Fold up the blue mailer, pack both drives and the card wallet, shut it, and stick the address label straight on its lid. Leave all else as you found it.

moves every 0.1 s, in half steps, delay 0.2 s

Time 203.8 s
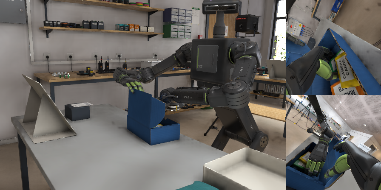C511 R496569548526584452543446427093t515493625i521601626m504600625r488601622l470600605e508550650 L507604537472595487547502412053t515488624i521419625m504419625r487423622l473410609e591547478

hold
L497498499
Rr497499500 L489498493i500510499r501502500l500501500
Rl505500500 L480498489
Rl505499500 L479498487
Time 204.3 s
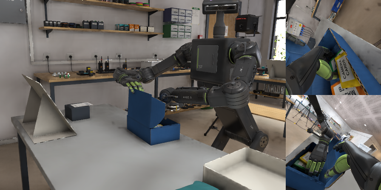C511 R496569548526584452542446427092t515493625i521601626m504600625r487602622l470600604e508550650 L507604537472595487547502412053t515488624i521420625m504420626r487425621l472411609e591547478

Rl506498501 L483498491t500490499i500505499m500504499r500501500
Rl506497501 Lt500499500i500501500m500501500r499500500
Rt501500500l507496502 L500498500t500502500i500498500m500498500r500498500l500499500
Rl506497501 Lt500504500i500496500m500496500r500495500l500495499
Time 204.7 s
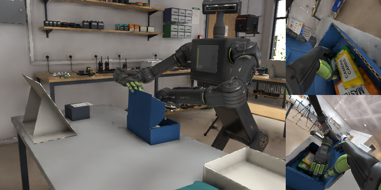C511 R496569548526584452542446427092t515493625i521601626m504600625r487601622l471600605e508550650 L503604535472595487547502412054t515488624i521420625m504420626r487424622l472412609e589546479

Lt500506500i500493500m500493500r500488500l500494498
Lt500504500l500499500
Rt500499499r496501500l505499500 Lt500502500i500497500m500497500r500493500l500503501
R501500502500502500500r496502500l505500500
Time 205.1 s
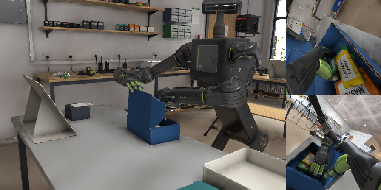C511 R496568548526584452543446428092t516493625i521601626m504600625r488600622l471598606e508550650 L503604535472595487547502412064t515494625i521414625m504414626r487416622l472408608e588546480

hold
Rt499499500l504500500 Lt500499500
Rl504500500
hold
Rt500501500 L503488501
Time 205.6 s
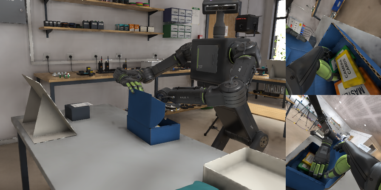C511 R496569548525584452542446427094t515492624i521601626m504600625r488602622l471600605e509550650 L503604535472595487547501412066t515494624i521413625m504412626r487412622l472410609e588546480

L506466503
L514450504
L528442505e510470478
Rl504500500 L536444502502498499500t500490500i500511500m500511500r500511500l500510500
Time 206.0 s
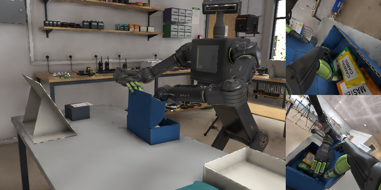C511 R496569548525584452542446427092t515493624i521601626m504600625r487602622l471600605e509550650 L503599535472595487547502412066t515494624i521413625m504412626r487412622l472410609e589545479

L537448500503490498500t500496500i500503500m500501500r500506500l500506500
L533456497507480496500i500502500m500503500r500502500l500502500
L527460494510472494500t500497500i500504500m500505500r500503500l500502500
L521464493512466493500i500505500m500505500
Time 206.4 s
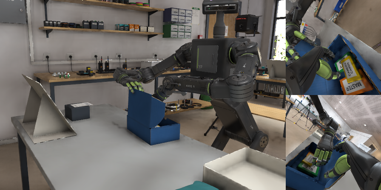C511 R496569548525584452542446427093t515493624i521601626m504600625r487602622l470600605e509550650 L510588535473595487552503415055t515488625i521418625m504417626r487419622l472418609e592539474

Rr497500499l504500500 L519466494513464495500t500496500i500505500m500505500
L521466493511466496500t500497500
L523466492510466494500t500491499i499505499m500504499
Rr497500500l504500500 L520466491512466493500t500498500i500502500m500501500
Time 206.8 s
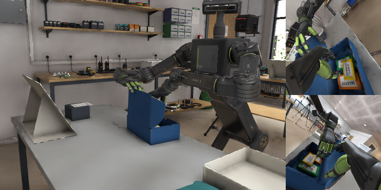C511 R496569548525584452542446427093t515493624i521601626m504600625r487601621l470600605e509550650 L515580533480597490572508431048t515485625i521423625m504422626r487422622l472420609e598539471

L518466492513466495500t500501500i500499500
L520466491513466495500m500499500
L521466493510466494500
Rr497500501l504501500 L521466493510466494500t500497500i500502500m500502500r500503500l500503500
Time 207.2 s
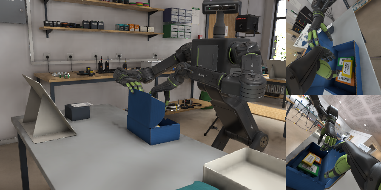C511 R496569548525584452542446427093t515493624i521601626m504600625r487601621l470600605e509550650 L519573531486599495588510453043t515482624i521424625m504424626r487422622l472420609e601538470

L520464491510466494500t500491499i500505500m500503500
L515460489510464497500t500497500i500501500m500501500
L503452489505464501500t500501500i500501500
L494446490500464504500i500499500
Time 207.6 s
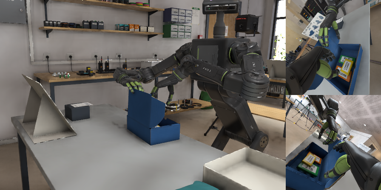C511 R496569548525584452542446427093t515493624i521601626m504600625r487601622l470600605e509550650 L524566529491600500597509478037t515478624i521426625m504426625r487425622l472423609e603537469

L490444490499464505500
Rl504502499 L490444490499464505500
Rl504502499 L491444489498464508500
L482448485497464506500t500497500i500501500m500501500r500502500l500502500
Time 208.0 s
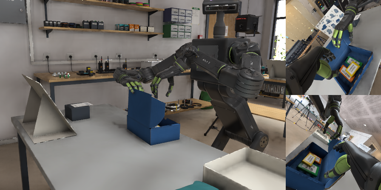C511 R496569548525584452542446427093t515493624i521601626m504600625r487601622l470599605e509550650 L522554526487599499599513506040t515481624i521426625m504425625r487425622l472423609e598534469

Rr497500500 L464458477498464504500t500492499i500504499m500502499e450472517
L442468467499466503500t500497500i500501500m500501500
L422478457501466502500t501492499i500504500m500503500
Rr497500499 L428486463500472500500t500503501i500500501m500501501
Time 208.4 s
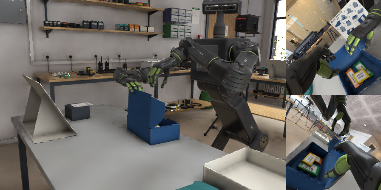C511 R496569548525584452542446427093t515493624i521601626m504600625r487602622l470600604e509550650 L516544522484598494593517533034t515476624i521428625m504426625r487427622l472425609e588530473

L464494481498486501500m500501500
Rr497499500 L493498495498496501500
Lt500502500i500499500
hold
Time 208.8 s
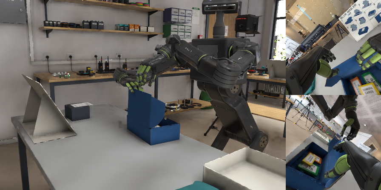C511 R495569548525584452542446427093t515493624i521601626m504600625r487602621l470601604e509550650 L504542516485599492586517548034t515477625i521428626m504428625r487427622l472425609e580527477

L500504507t500496499i500503499m500501500r500503500l500503500
L489518518t501489498i500507499m500503499
L487532521t500496500i500502500m500501500
Rl505500500 L494540513t501489497i500506499m500504499
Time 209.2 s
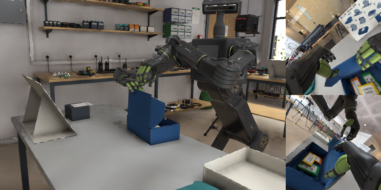C511 R496569548525584452542446427093t515493624i521601626m504600625r487602621l470601604e509550650 L503543517485599492586517548032t515476624i521430625m504428625r487428622l472426609e579527478

Rr498499501l505500500 L499540503t499505501i500498501m500501501
L501542497i500498500e512518497
L502532499
L501516502i500499500
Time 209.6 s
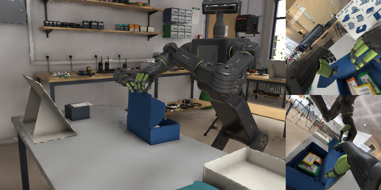C511 R495569548525584452542446427093t515493624i521601626m504600625r488602622l470600605e509550650 L501552519485599491586517548024t515471623i521433625m504431625r487430622l472428609e579532480

L501502502
Rl504502499
Rr497499500l504502499 Lt500495500i500505500m500506500r500505500l501505500
hold
Rl504501500 Lt500495500i500505500m500506500r500506500l500505500
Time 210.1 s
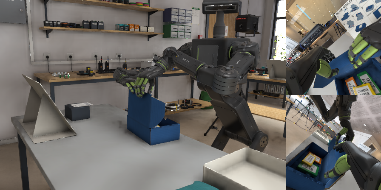C511 R496569548525584452542446427093t515493624i521601626m504600625r488601622l471600605e509549650 L501556519485599491586517547030t515476624i521431625m504431626r487430622l472428609e580533479

Rr497499500l504501500 Lt500495500i500505500m500506500r500506500l500505500
Li500505500m500506500r500506500l500505500
Rl504501500 Lt500496500i500505500m500504499r500506500l500506500
Rl504501500 Lt500495500i500506500m500500499r500501500l500506500
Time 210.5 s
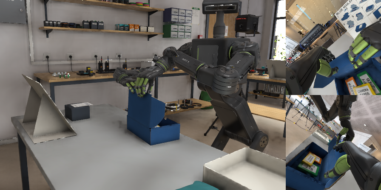C511 R496569548525584452542446427093t515493624i521601626m504600625r488601622l471600605e509550650 L501556519485599491586517548017t515470624i521437625m504438626r487437622l472434610e580533479

Lt500495500i500501500l500506500
Lt500495500l500501500
Lt500495500
Lt500495500
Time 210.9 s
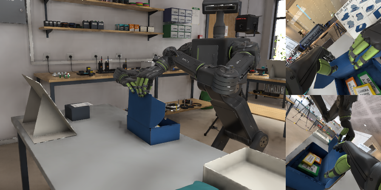C511 R496569548525584452542446427093t515493624i521601626m504600625r488601622l471600605e509550650 L501555519485598491586517547009t515464625i521441626m504439625r487440622l472440610e580533479

Li500502500r500501500l500502499
Rr496500500 Lt501493497i499506498m500503499r501502499
Lt502482492i499513496m501506498r501504499l501503499
Lt504471484i499518492m501509496r501505498
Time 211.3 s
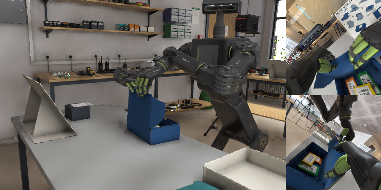C511 R496569548525584452542446427093t515493624i521601626m504600625r488601622l471600605e509550650 L501556519485598491586517547005t515459625i521440626m504439625r487439622l472439610e580533479

Rl503502500 Lt504470483i499519492
Rl503502500 Li499519492m500509497r500505498
Lt504471484m500509496
Rl503500500
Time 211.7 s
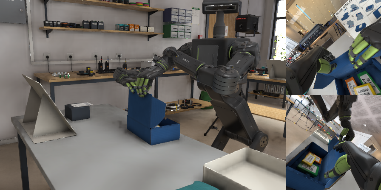C511 R496569548525584452542446427093t515493624i521601626m504600625r488601621l471600605e509550650 L501556519485599491586517547000t515456623i521442625m504441625r488441621l472440609e580533479

Rl503501500
Rl503501500
Rl503501500
Rl503501500
Rl503501500
Rl503501500 L503498501
L503502501
R503494501
R501486502r496500500 L503502501
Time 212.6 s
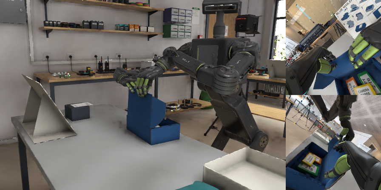C511 R496569548525584452542446427093t515493624i521601626m504600625r488601622l471600604e509550650 L501556518485599491586517547000t516457623i523442626m504442625r487441621l473441609e580533479

R501478502
R501474502 Li497520491
R499474503r497502500l504501500
R499472503
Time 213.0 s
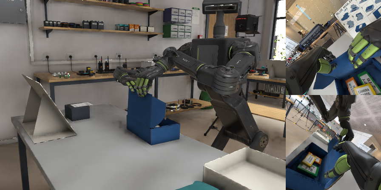C511 R496567548525584452542446427093t515493624i521601626m504600625r487600622l470600605e508549650 L501556518485598491586517547000t516457623i523442626m504442625r487442621l473441609e580533479

R500468504r498503499l504499500
R500468504r499503499l501500500e490484503 Lt500470484i490520491m500507497
R502468503l498502499e490482503
R503470505r501500500
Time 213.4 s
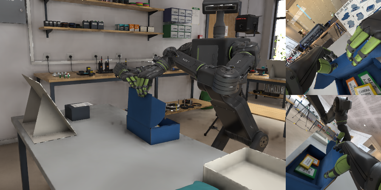C511 R495561549525584452542446427093t515493624i521601626m504600625r486601622l474598605e507547651 L501556518485598491586517548000t519458624i530444625m504443624r487442621l473441609e580533479

R502474503r502499500 Li503518492l502502499
R503486501
Rr501499500
Li502519492m501508496l499500500
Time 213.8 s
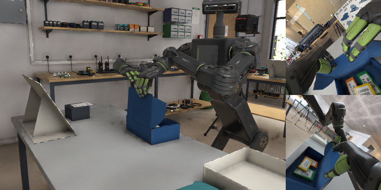C511 R495555550525584452542446427093t515493624i521601626m504600625r486603621l473598606e506543652 L501556519485598492587517547000t515457623i516442625m503442625r487442621l473441609e580534479

L502502499
hold
hold
R505498497
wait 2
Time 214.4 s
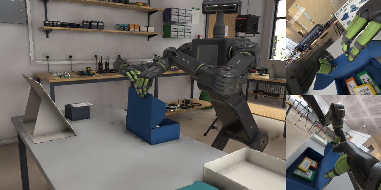C511 R495555550525584452542446427093t515493624i521601626m504600625r487602621l473597606e506543652 L501556519485598492587517547000t515457623i517442625m504442625r487442621l472441609e580534479

hold
R507478508 L504502500t501484493i502512496m501505498r500502500
R510458513 L507502500t500498500i500501500m500501500r500501500
R509450516 L508502502t500502500i499498500m500498500r500498500l500498500
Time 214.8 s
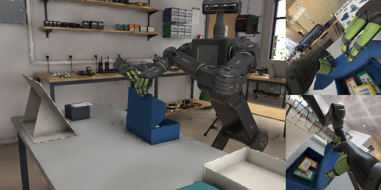C511 R495555549525584452542446427093t515493624i521601626m504600625r487602621l473597606e506543652 L501556519485598492587517547000t515457623i517442625m504442625r487442621l472441609e580534479

R505450518 L508502502t500504500i499496500m500496500r500496500l500497500
R496448521 L508500502t500511500i500491500m500491500r500495499l500491500
R485450522 L507500500t500523500i501481499m500485500r500481499l500483500
R473458525 L507500500t500525499i501481498m500486499r500481499l499483500
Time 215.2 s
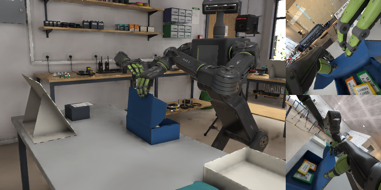C511 R497545553525584452542446427093t515493624i521601626m504600625r487602621l473597606e505540654 L502556519485598492586517547007t515461624i517439626m504439625r487439622l472439609e580534479

R465470523 L508498502t500522498i503492499m500493500r501483499l500491500
R455482519e491480492 Lt500514498i503501500r501499500
R453494515 L506496503t500507499i503504501r500505501
R469498511 L508496502t501488500i501504500m500502499r500508501l500503500
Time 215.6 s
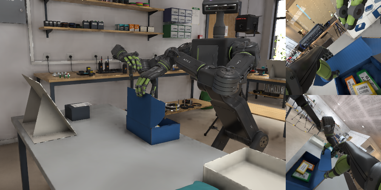C511 R491537558525584452542446427093t515493624i521601626m504600625r487602621l473597606e503536655 L503556520485599491586517548049t515486623i518420624m504424625r487419621l472421609e580534479

L508496502t502466496i500512498m501507498r500503501l500501500
L508498502t504452488i500520495m501511497r500502500l500502500
L508494502t502465492i500516497m500509498r500505499l500502500
L509482504t500491498i500505500m500503500r500502500l500501500
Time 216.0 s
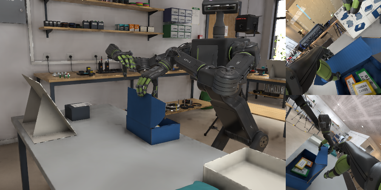C511 R484536560525584452542446427093t515493624i521601626m504600625r487602621l473597606e502533654 L504556520485599491586517547049t515488623i521424625m504424625r488424622l472423609e580534479

L509466504t499502498i500502500r500503500l500504500
L509460504t499506499i500498500m500498500r500499500l500501500
L509460499t499506500i500496500m500496500r500497500l500498500
L508460493t499513501i500485501m500485501r500485500l500487500e497478495
